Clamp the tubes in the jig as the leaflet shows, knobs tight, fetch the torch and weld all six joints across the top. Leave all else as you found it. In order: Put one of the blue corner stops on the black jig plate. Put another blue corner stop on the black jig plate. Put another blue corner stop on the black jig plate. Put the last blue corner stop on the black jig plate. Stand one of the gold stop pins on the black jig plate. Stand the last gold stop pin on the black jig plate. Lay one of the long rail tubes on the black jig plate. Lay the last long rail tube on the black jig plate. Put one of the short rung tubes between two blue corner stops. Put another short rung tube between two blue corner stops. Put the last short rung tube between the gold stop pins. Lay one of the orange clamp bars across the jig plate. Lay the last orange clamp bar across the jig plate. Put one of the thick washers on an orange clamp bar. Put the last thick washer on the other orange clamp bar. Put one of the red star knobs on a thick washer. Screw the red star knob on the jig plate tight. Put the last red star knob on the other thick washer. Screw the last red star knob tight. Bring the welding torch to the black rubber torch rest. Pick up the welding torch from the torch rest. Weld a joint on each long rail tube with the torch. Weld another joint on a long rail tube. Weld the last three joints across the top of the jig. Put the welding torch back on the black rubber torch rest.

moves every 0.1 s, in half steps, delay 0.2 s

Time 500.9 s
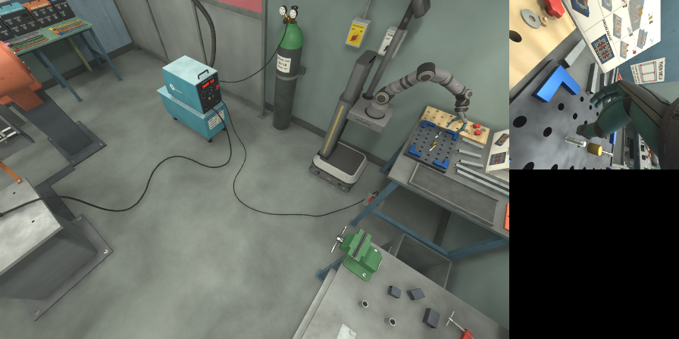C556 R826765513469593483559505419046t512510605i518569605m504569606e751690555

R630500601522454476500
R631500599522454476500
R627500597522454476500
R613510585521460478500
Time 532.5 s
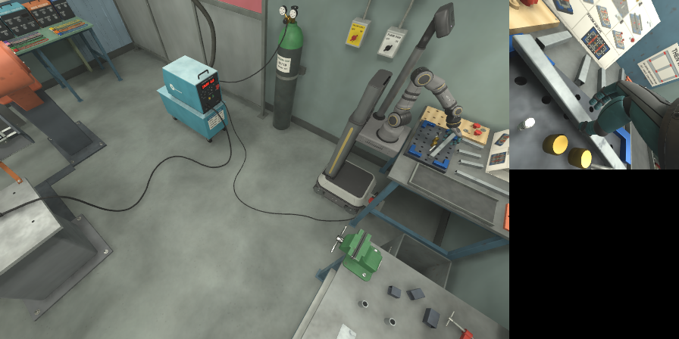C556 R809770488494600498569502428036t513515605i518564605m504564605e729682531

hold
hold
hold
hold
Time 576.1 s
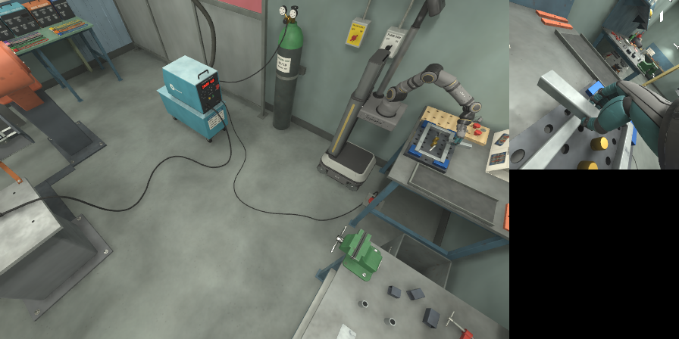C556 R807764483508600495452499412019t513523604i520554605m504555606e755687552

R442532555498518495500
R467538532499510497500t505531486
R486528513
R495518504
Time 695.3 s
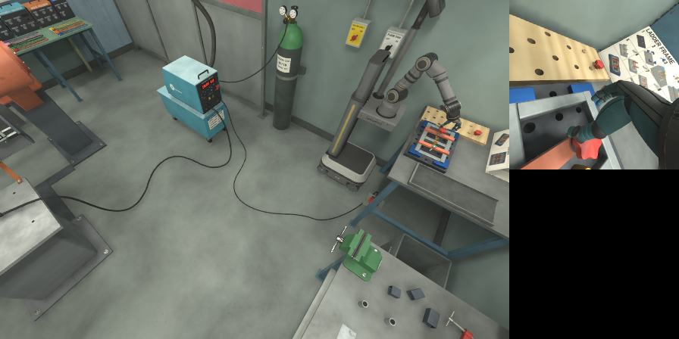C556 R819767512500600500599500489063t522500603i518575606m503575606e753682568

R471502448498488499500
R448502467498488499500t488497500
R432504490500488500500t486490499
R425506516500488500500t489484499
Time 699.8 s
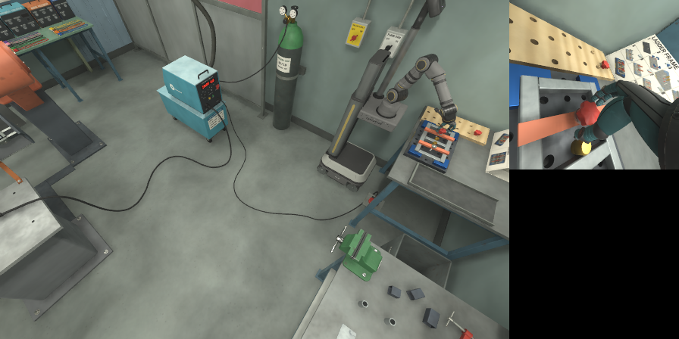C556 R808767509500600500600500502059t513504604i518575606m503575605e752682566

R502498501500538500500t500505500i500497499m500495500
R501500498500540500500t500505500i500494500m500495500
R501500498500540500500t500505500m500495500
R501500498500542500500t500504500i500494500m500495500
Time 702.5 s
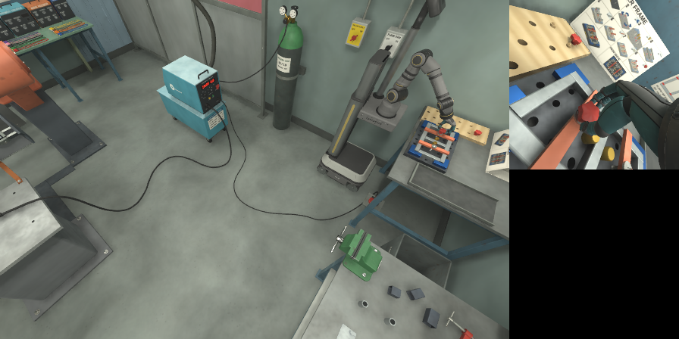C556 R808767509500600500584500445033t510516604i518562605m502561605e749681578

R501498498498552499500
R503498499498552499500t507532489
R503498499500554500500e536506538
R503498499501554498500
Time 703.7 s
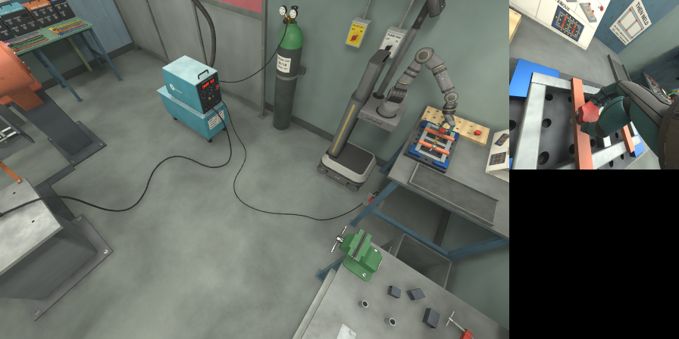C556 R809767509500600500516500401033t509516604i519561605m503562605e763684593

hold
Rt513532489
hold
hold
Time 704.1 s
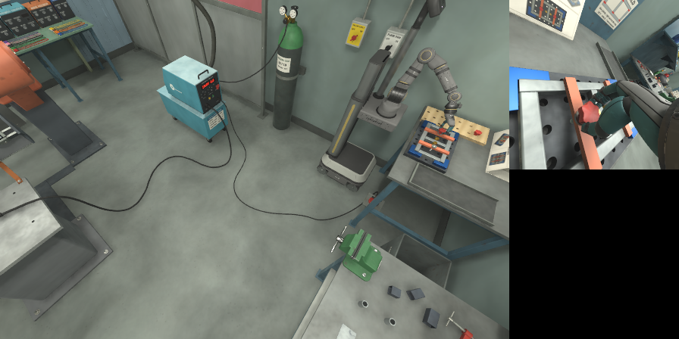C556 R809767509500600500497500400032t508517604i519561605m503562605e769687596

R498498499t508517497i498490498m500493498
R498496499t499500500i500499500m500499500
Rt500499500i500501500m500501500
R500496500t500499500i500502500m500502500
R498496499t501499500i500502500m500502500
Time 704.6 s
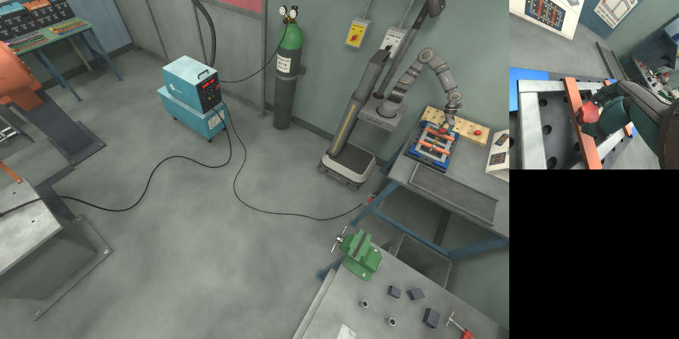C556 R809767509500600500497500400036t507515604i519563605m503564606e769687596

R501492498t501498500i500502500m500502500
R507478499500496500500t502492500i499508500m500507500
R518466501500486500500t503491500i499510500m500508500
R546472503500464500500t504493500i499507500
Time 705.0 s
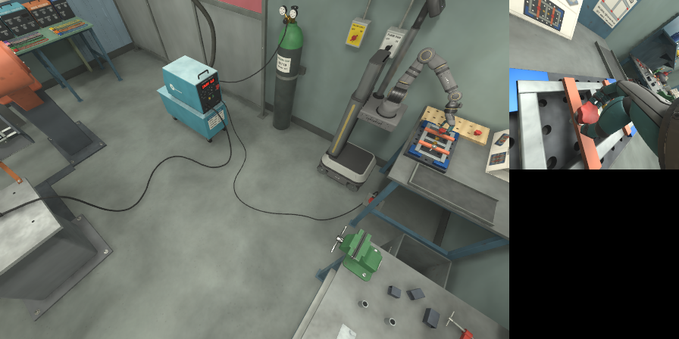C556 R809766509500600500496500400041t508512604i519566606m503567606e769687596

R575490505500442500500m500503499
R602508506502422501500t502499500i499499500
R614516508502412501500e485480407
R621514509501408498500t501500500e502490412
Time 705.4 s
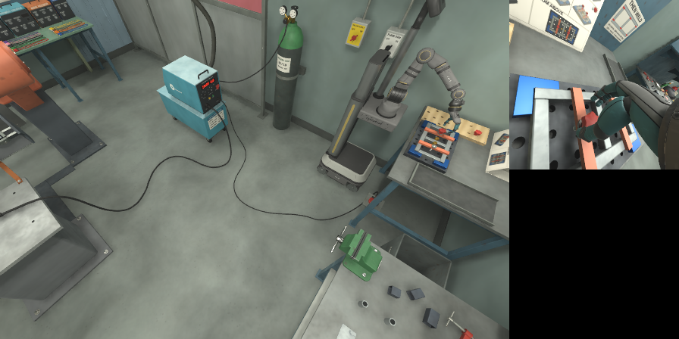C556 R816763510499600500515500401055t512506604i518573606m503573605e766685594

R621512509499408497500e523502428
R621510507499406497500e540512435
R624514506499404497500e558522436
R629516507500400496500e573534437
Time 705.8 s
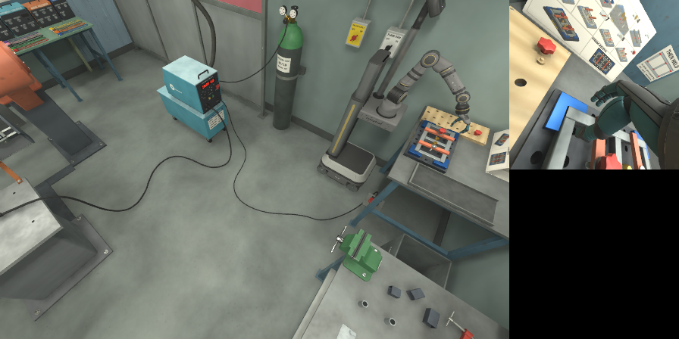C556 R836766512498600500564501423054t513506604i518572606m503573605e767684579

R632520508502398496500e588548439
R634520509502396496500e600566443
R634520509502396496500e610586444
R628520508503402495500e609600446
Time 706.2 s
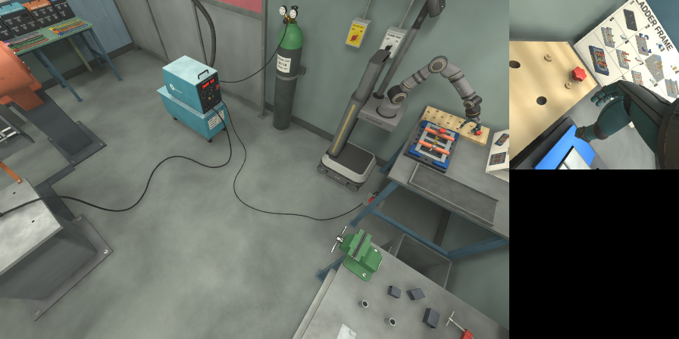C556 R856768513497600500594502466054t513506604i518572606m503573605e780690570

R616520509503410495500e600612446
R594518508502426496500e580608450
R570516509502442496500e560596457
R545512506501462498500e537570470
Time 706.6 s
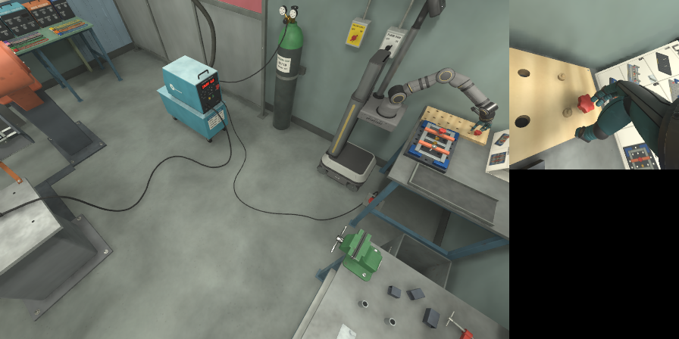C556 R873770514499600500600501509054t513506604i518572606m503573605e793701564

hold
hold
R502500501
hold
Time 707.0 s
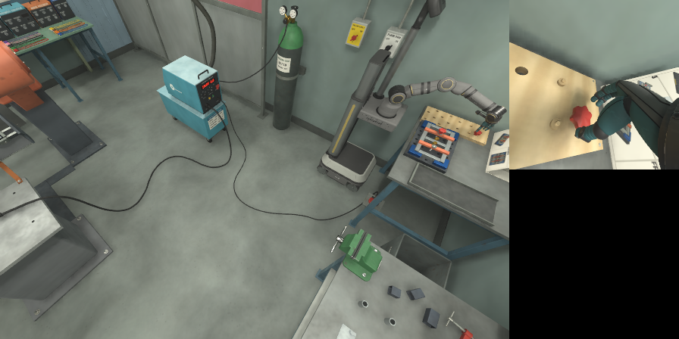C556 R880772515499600500595501530054t513506604i518572606m503573605e801715558

hold
R500502500t500502500
R498512499500498500500t500506500i500496500m500495500
R498524499e511514506
R497532496t500505500i500496500m500495500e512518507
R497530496501498498500t500504500i500496500m500495500e514520508
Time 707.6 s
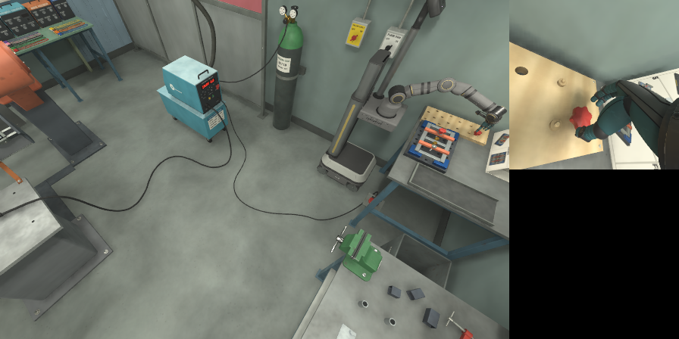C556 R880773515500600500595500530050t513509604i518571606m503571605e801715558

R497520496t500504500i500495500m500495500e509512505
Rt500504500i500495500m500495500
Rt500504500i500495500m500495500
Rt500499500i500494500m500496500
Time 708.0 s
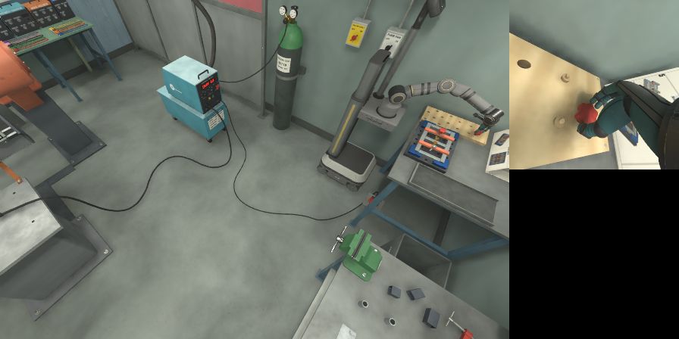C556 R880777515500600500595500531039t513513604i518565606m503565605e803718559

Rt500500501i500499500m500501500e505506503
Rt500507499i500495499m500499500
Rt501516497i500493498m500497499
Rt501514497e507508508
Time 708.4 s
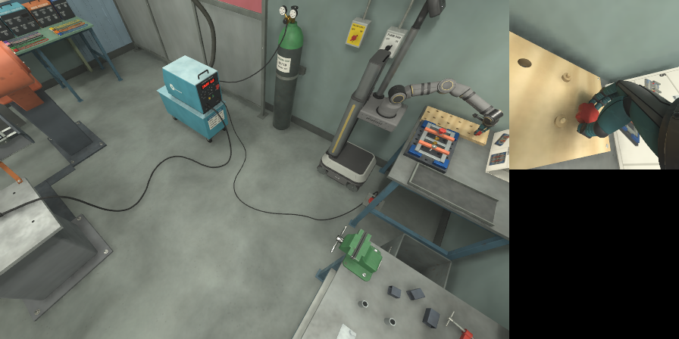C556 R880778515500600500595500531037t513512605i518563606m503563605e803718559

R494486503t501510498m500497499
R487474511t501511498i499492498
R470464525
R449462538e480442557
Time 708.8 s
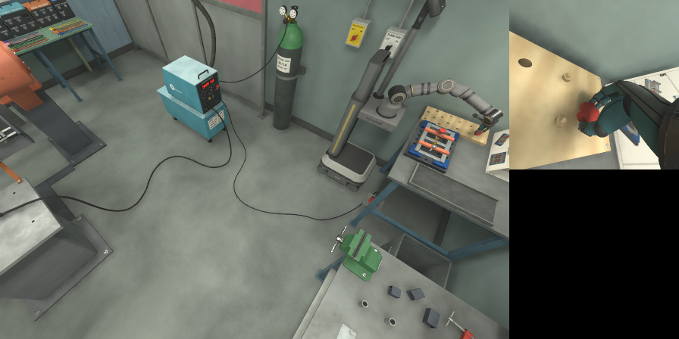C556 R880777515500600500595500531034t513515604i518563605m503562605e804719560

R422458560i500492499
R399452577t501513498i500491499m501496499
R382446591t501515497i500490498
R374444597t502517497i499489498m500495499
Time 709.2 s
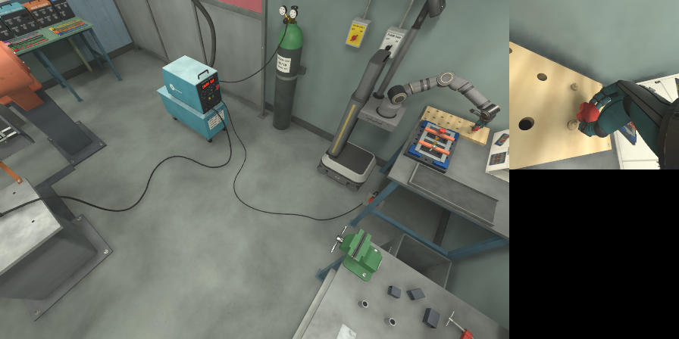C556 R872771521501600500595499531034t513515604i518563605m503562605e801711568

R367444598
R368446592501498503500
R384460562e346422502
R406476526503498504500
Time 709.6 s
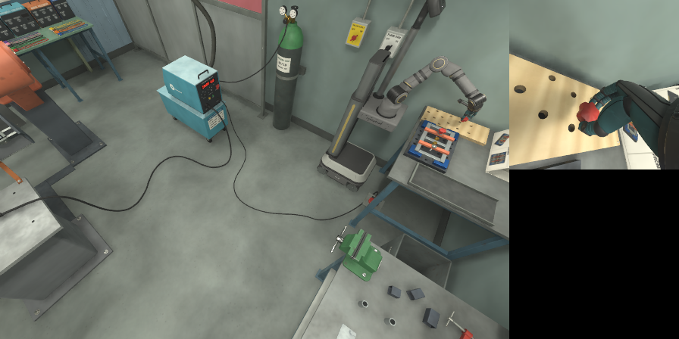C556 R853762536502600499595499531034t513516604i517563605m503562605e786693582

R425486495
R434488482
R436490474
R426494448502498501500
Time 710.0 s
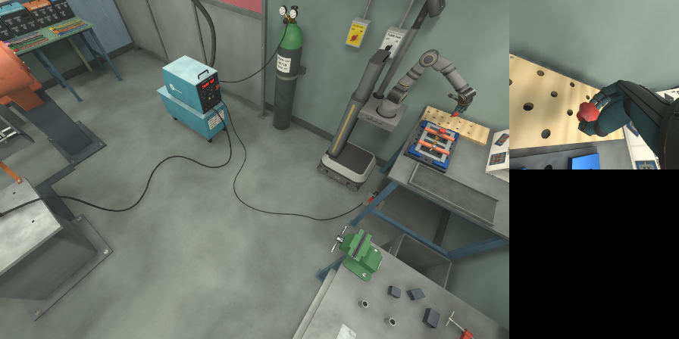C556 R838757540501600499595499532034t513516604i517563605m503562605e761682580

R413498414
R400500384502496501500
R394500369
R390500363499496502500t500516497i500488498
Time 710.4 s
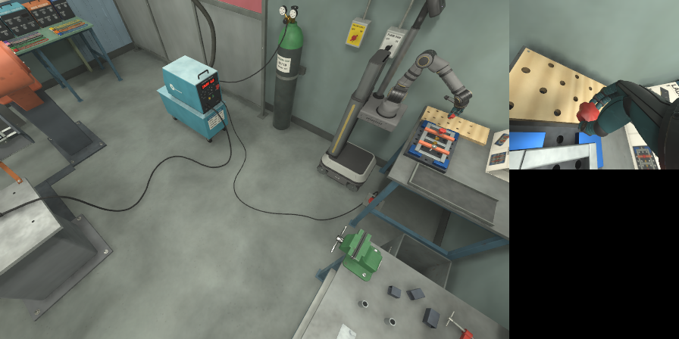C556 R827757533501600500595499533034t513516604i517563605m503562605e756681576

R390500363
R390502363499498502500
R391502361499498502500
R391502361
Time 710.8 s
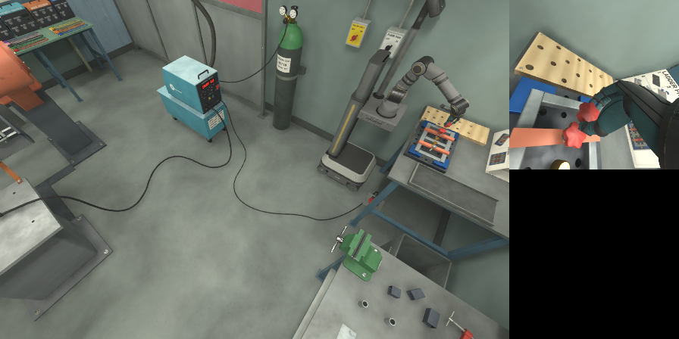C556 R811756512501600500594499534034t512516604i518562605m503562605e744683561

R394502365499496502500
R406510380
R421520402
R446532432
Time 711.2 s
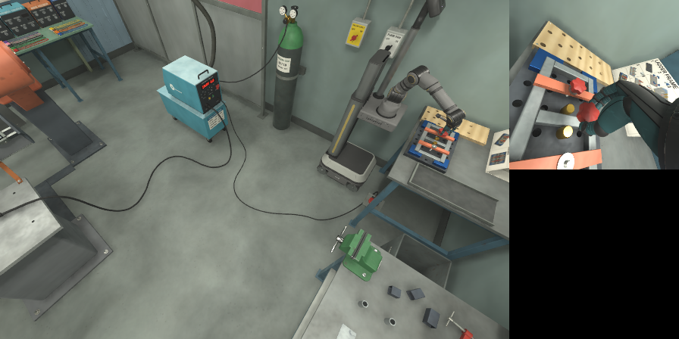C556 R792757489501600500593499536034t512516604i518562605m503562605e734692544

R469538460
R487530482
hold
hold
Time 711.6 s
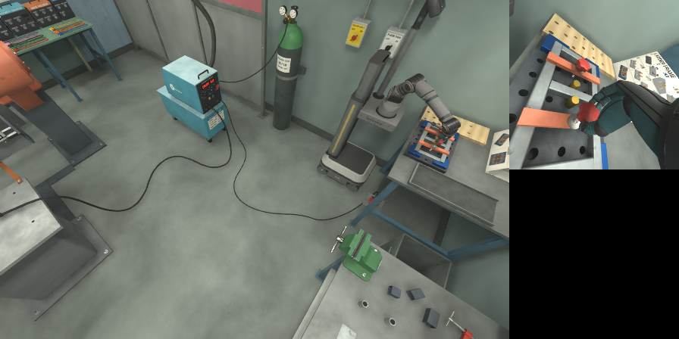C556 R785762480500600500593500537034t512516604i518562605m503562605e732697537

hold
hold
Rt502517496
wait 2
R502500501
hold
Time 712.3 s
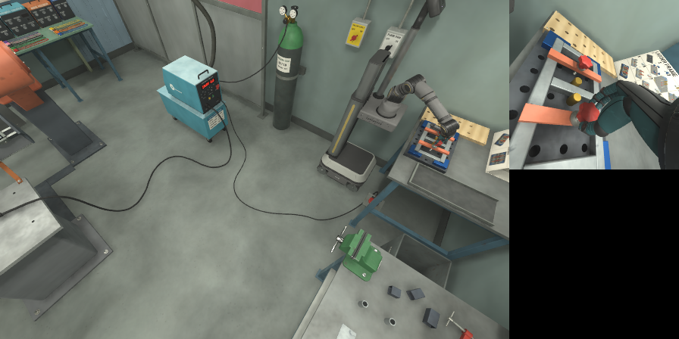C556 R785763480500600500593500537034t512516604i518563606m503562605e732697537

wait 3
R500502500503500499500
R500506500
R500510500504500500500
R500512500503500499500
R500510500
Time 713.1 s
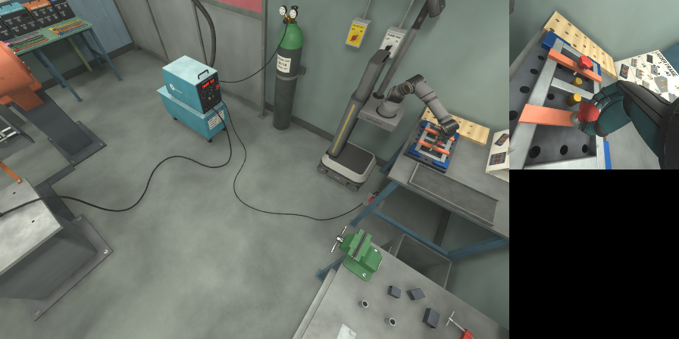C556 R785763480501600501593499537034t512516604i518563606m503562605e732698537

R500508500
hold
hold
hold
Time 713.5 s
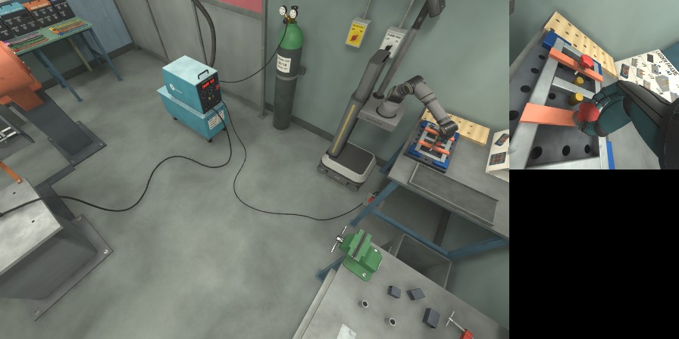C556 R785765480501600502593499537034t512516604i518562606m503562605e732698536

R502500501500516500500
R502500501500532500500
R502500501500556500500
R503500499500574500500t504517496
R503500499500588500500
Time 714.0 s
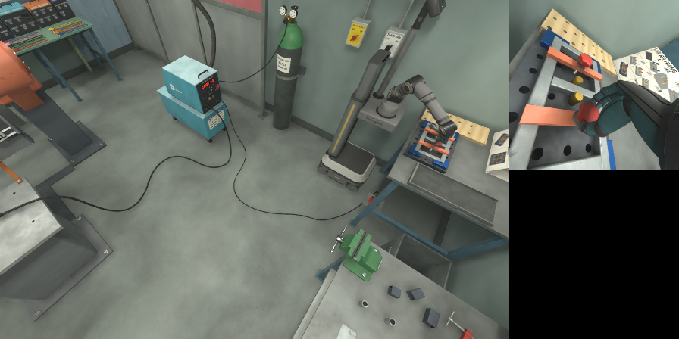C556 R785765480501600502595499531034t512516604i518562606m503562605e731697537

R502500501500596500500
R502500501500598500500
R502500501500596500500
R500500500500586500500
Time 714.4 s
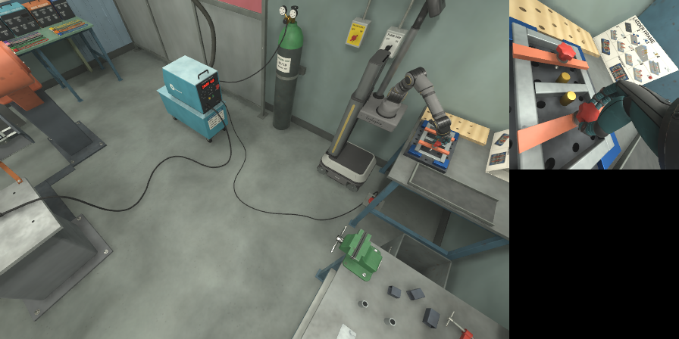C556 R785765480501600501599499483034t512515604i518562605m503561605e735688551

R502500501500574500500
R502500501500550500500
hold
R502500501500512500500
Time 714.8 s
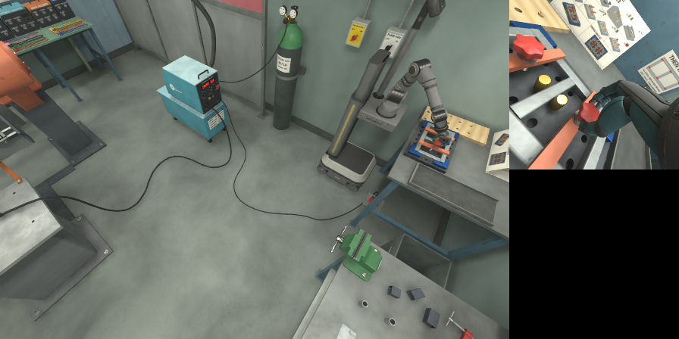C556 R785765480502600501584499445034t512515604i518562606m503562605e740684559

hold
hold
hold
Rt503513498i499492498m501497499
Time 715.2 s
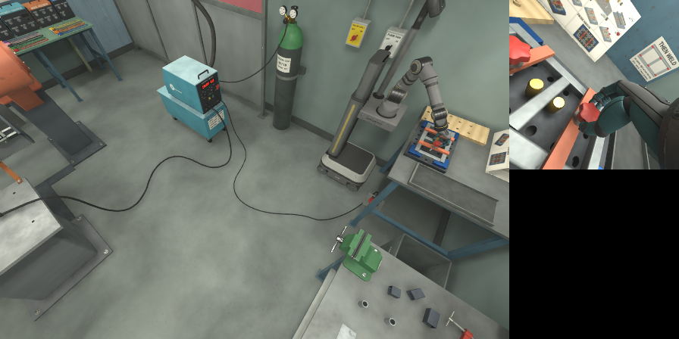C556 R785765480502600500576499435034t512516604i518562606m503562605e743683561

Rt501504500i500497500m500499500
Rt500499500i500501500m500501500
Rt500499500i500501500m500501500
Rt500498500i500502500m500502500
Rt500498500i500502500m500502500
R501500498t501494500i500506500m500506500
Rt501490500i500511500m500511500
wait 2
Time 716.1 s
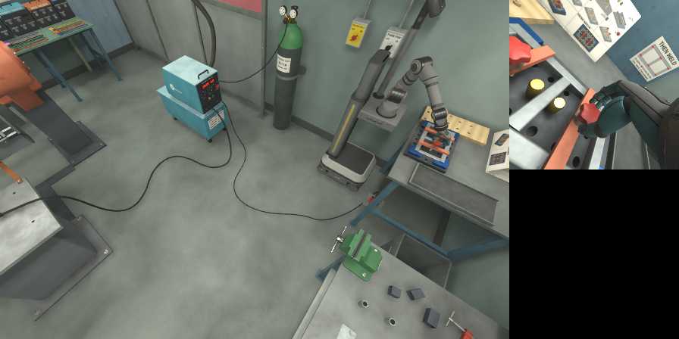C556 R785765480502600500576499435044t512511604i518568606m503567605e743683561

hold
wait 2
Rm501500500
R504500500
R524502506499496502500
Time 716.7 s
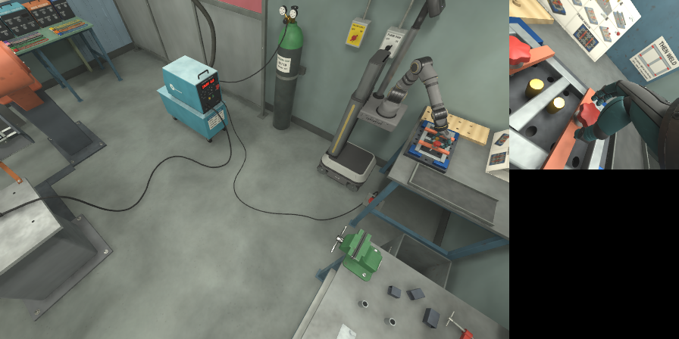C556 R785765480502600500576499435059t513503604i518576606m503575605e743683561

R548502508498494504500
R563502493498492504500
R564502471499492502500
R544502449500490500500
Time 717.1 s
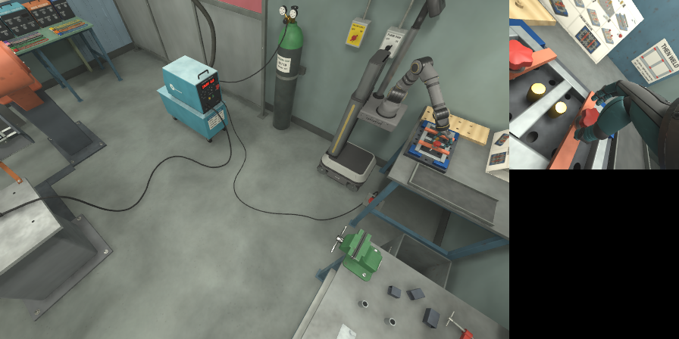C556 R790766481500600500578500437060t513503604i518576606m504575605e743683560

R520500438500490500500
R490500440500490500500t495505501
R463502450500490500500t492506501
R447502476500490500500t485503501
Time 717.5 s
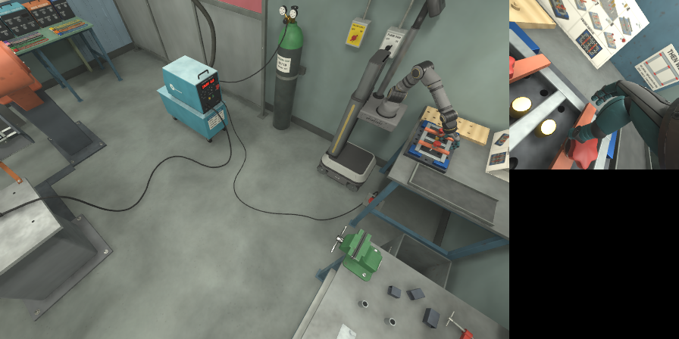C556 R796766475500600500580500440063t524500604i518576606m504575605e743686553

R443504503497490501500t479497500
R458506534500488500500t481486500
R481508556500488500500t485478499
R516506559500488500500t496474499
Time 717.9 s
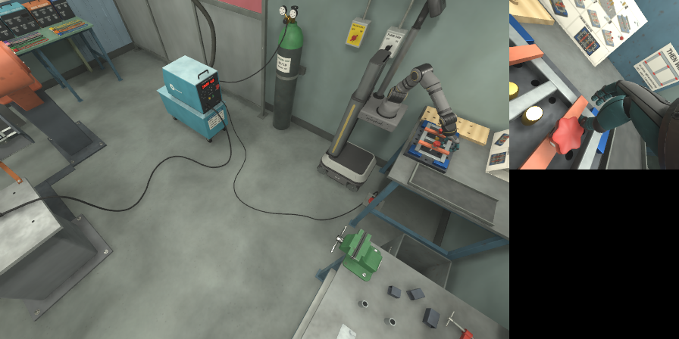C556 R790765472500600500583500444041t507522604i518576606m504575605e740687551

R543504546500490500500t502480498
R557502517500490500500t508489499
R559500489501490498500t511498501
R545500463501490498500t514505503
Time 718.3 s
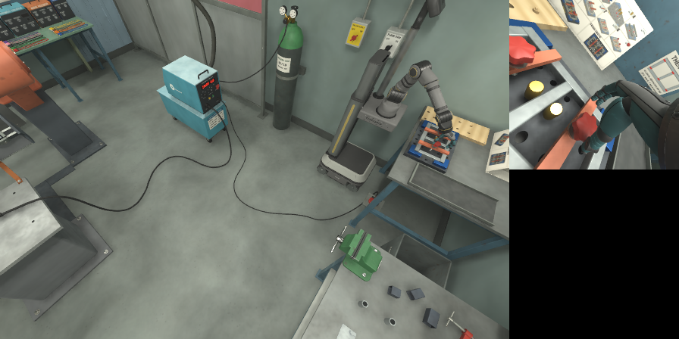C556 R792766479500600500586500449073t498489600i518576606m504575605e740685554

R525500445500490500500t511515504
R490502442498490499500t500519503
R458502456497490501500t495517502e471520470
R441504483498490499500t489512501e466508495
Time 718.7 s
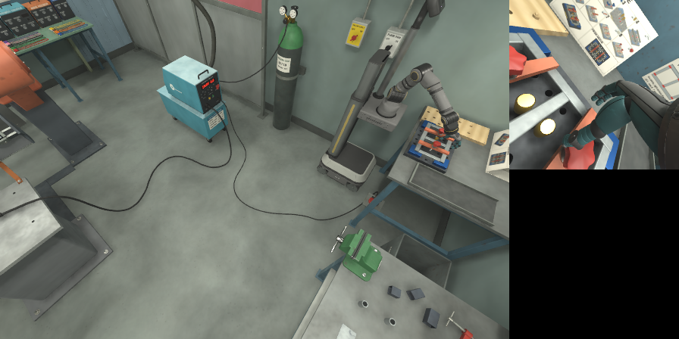C556 R798766475500600501588500453068t529495602i518576606m504575605e741689548

R439506512498488499500t485502501
R455506537500488500500t483490501
R476508553500488500500t484479503
R503508552500488500500t482470503
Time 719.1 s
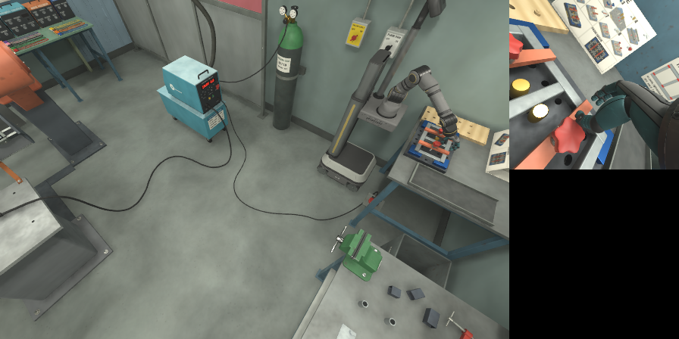C556 R793765473500600500590500456035t526527600i518576606m504575605e738689547

R525510541500488500500t484462503
R538512514500488500500t487456502
R539512487500488500500t492454499
R523514462503490499500t496458496
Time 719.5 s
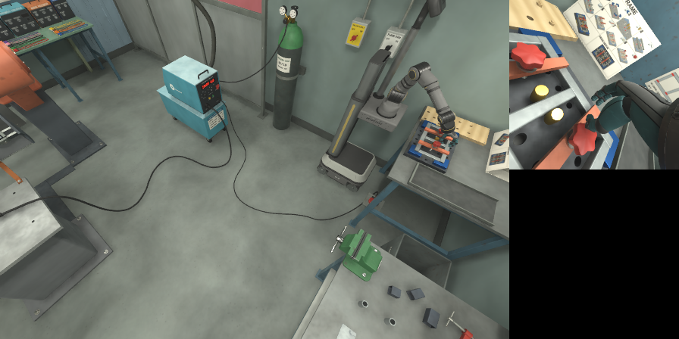C556 R795765480500600499592500462035t508528600i518576606m504575605e738687552

R499516447501492498500t500466495
R468514450501492498500t501475495
R443512462499492497500t498480495
R431512492501490498500t499483495
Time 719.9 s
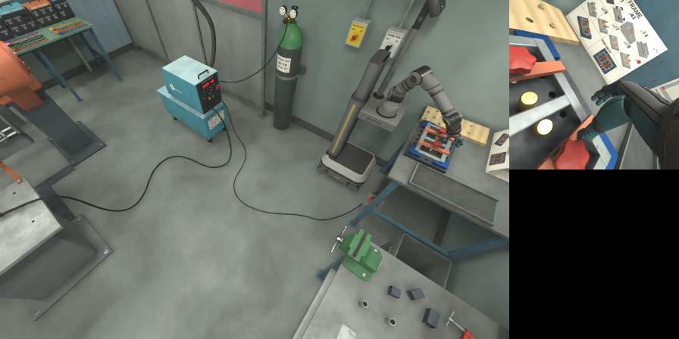C556 R800765475499600500594501467058t509504604i518576606m504575605e739691545

R441508525501490498500t505488497
R468502546499490497500t505498499
R493500555498490499500t504508503
R521500550500490500500t503510504
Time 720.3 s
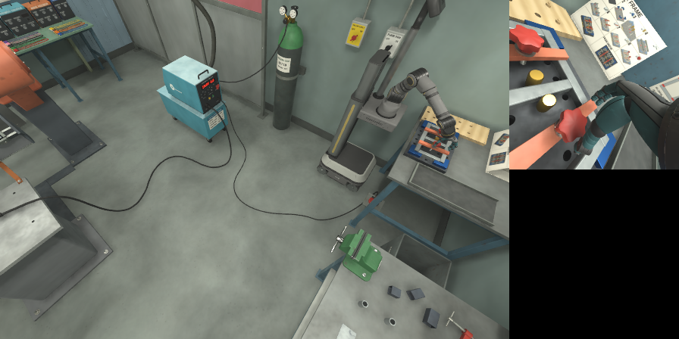C556 R791767475500600500596500471073t507490600i518576606m504575605e735691544

R542500536500490500500t503511504
R556500510502490501500t503511503
R557500483500490500500t504514502
R540502456500492500500t500516501
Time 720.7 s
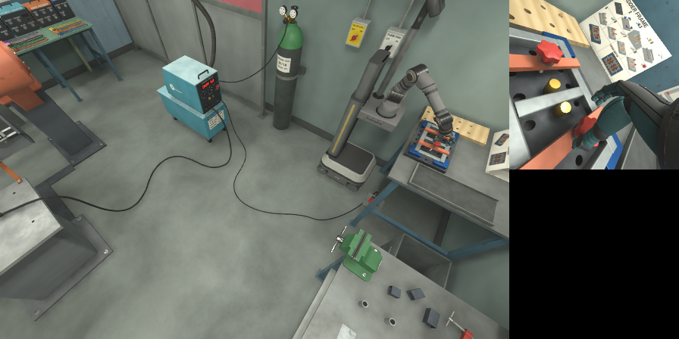C556 R794767482500600500597500477070t514492603i518576606m504575605e736688549

R514504441500490500500t495516501
R480504446500490500500
R455504462500490500500t491503500
R441504491500490500500t490497500
